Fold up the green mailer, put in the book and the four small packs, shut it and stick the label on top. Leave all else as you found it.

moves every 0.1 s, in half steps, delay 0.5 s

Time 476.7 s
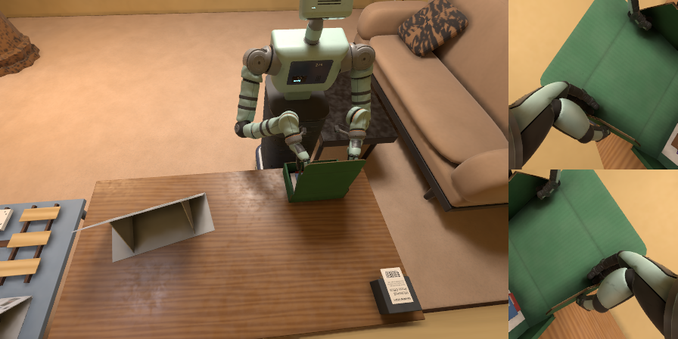C557 R555697378505592460548463421032t514517605i518561606m503561605e492710447 L607697383504591460529537588031t513483604i518439605m503439605e649714465

R490504497505468511500 L510504499507532489500
R488504495505468511500 L510504499509532491500
R490502497505468511500 L510502499509532491500t500499500
R490502497505468511500t499501500 L512502499507532491500
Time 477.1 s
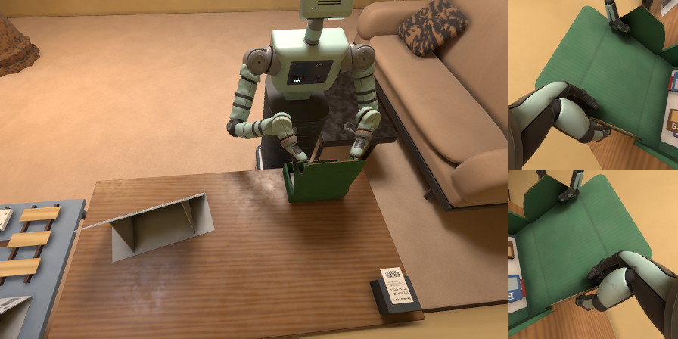C557 R553697378504593463567470432032t514517605i518561606m503561605e484704444 L609697384503593463550531581031t514483604i518439605m503439605e658709463

R490504497505470511500 L512502499507532491500t499498499
R490502497505470511500 L510502499507532491500t499499499
R490494495505470511500 L508494499507530491500
R494462495505476509500 L506462497507522493500e508454463
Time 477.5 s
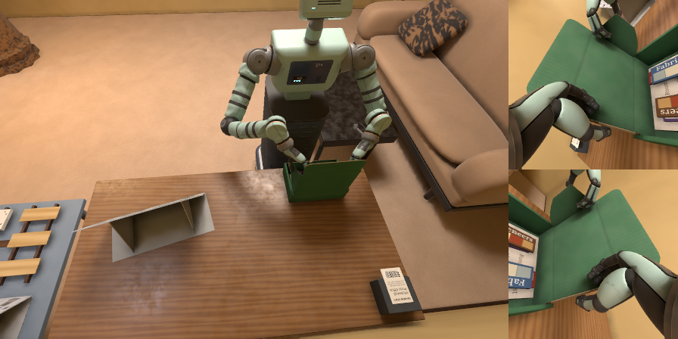C557 R551698377504595468584479451031t514517604i518561606m503561605e479698440 L611698384502595468571521567032t513484605i518439605m503439605e664702460

R493432491504486504500 L509432493504514496500
R472434479502498500500 L532434485502502500500
R455452470500508498500e489464487 L552454481500490502500
R466476479500508498500e495482493 L537476487500492502500
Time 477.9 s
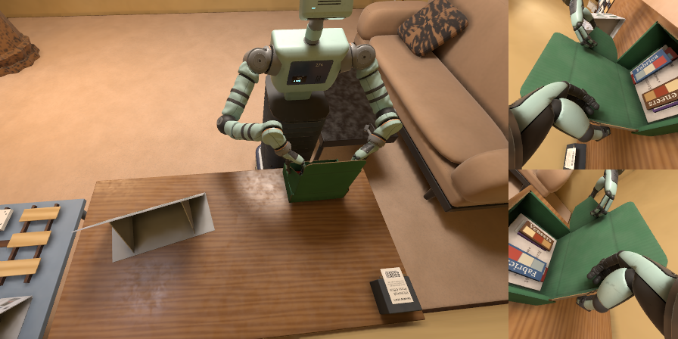C557 R549698376503596472595488472031t513518604i518561606m503561605e477692436 L614698383502596472587512548030t513482604i518439605m503439605e668696456

R488494495
L502502502
L500502502
hold
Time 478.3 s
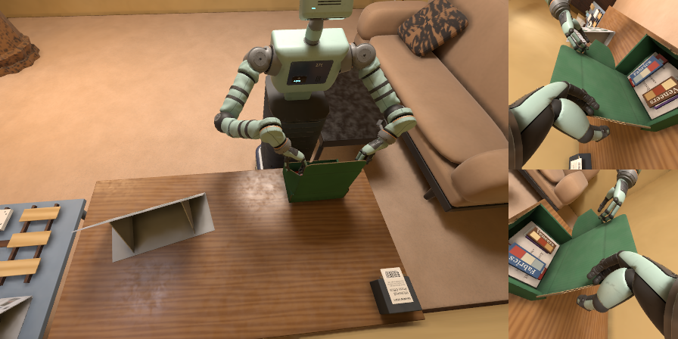C557 R544685372503597475597491479031t513518604i518561606m503562605e475681430 L619685380502597475590509542031t513482604i518439605m503439605e672685450

hold
hold
L498502502
hold
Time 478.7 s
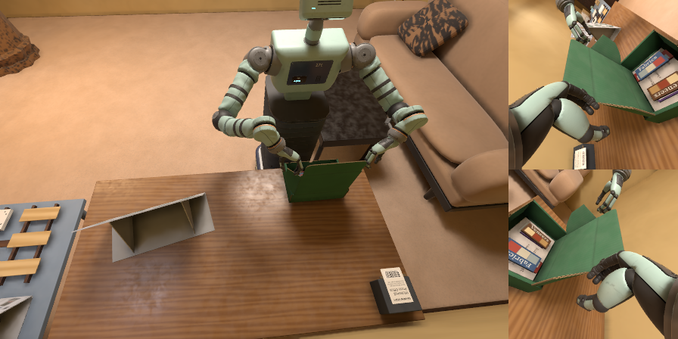C557 R541683370503597475597491476031t513518604i518561606m503562605e475681430 L622683379502597475589509544031t513482604i518439605m503439605e672685450

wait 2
R499502492513506493500t500494500i500506499m500505500 L503502494511494511500t500506500i500494500m500494500
R499504484526510484500t500493500m500506500 L503504486520488522500t500507500i500493500
R502504480528512481500 L504506482522488524500
R502506480528512481500i500503500 L506506480524488524500
R502504480528510483500 L506504482524486522500
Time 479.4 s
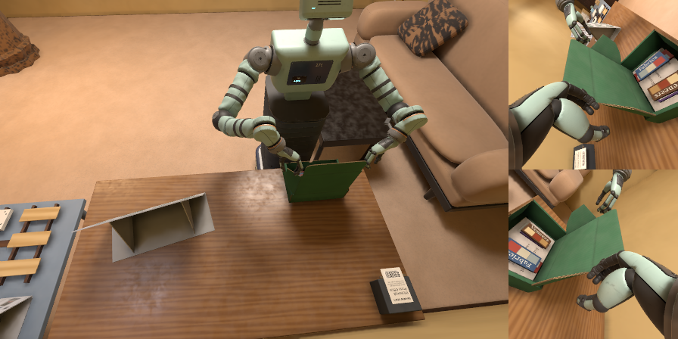C557 R541683370503597475597491476031t513518604i518561606m503562605e475681430 L622683379502597475589509544031t513482604i518439605m503439605e672685450

R500504482528512483500 L505504484522486522500
R499506484528512483500 L505504484522488524500
R502506482528512481500 L503506484522488524500
R502506480528512481500 L503506484522488522500
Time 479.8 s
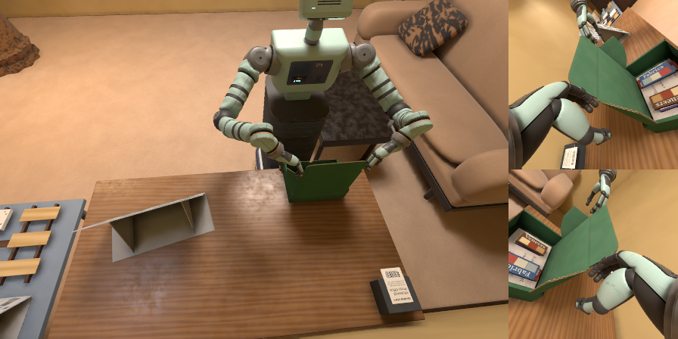C557 R542684367513599492593485467042t513512604i518567605m503567605e477679428 L622684376489599489584515553043t512488604i518433605m503433605e671683448

R502508482528510483500 L503508484522488522500
R507518491524510484500 L497516488522488522500
R516530499519510488500 L491524493518488520500
R521538510511506493500 L480534502511492511500e480524500
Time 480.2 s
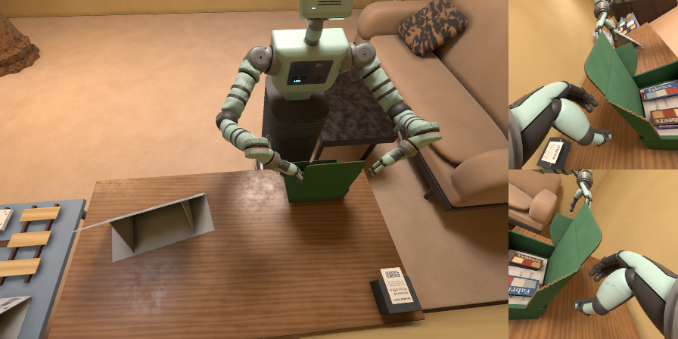C557 R542685363527595513587481455044t513511604i518568605m503567605e481678426 L623685372471596505575519564044t513489604i518432605m503433605e669682446

R526544521 L471542511
R528544525500500500500 L466544515
R526540526500502500500 L468542517
R516526528500512500500 L476530524500492500500
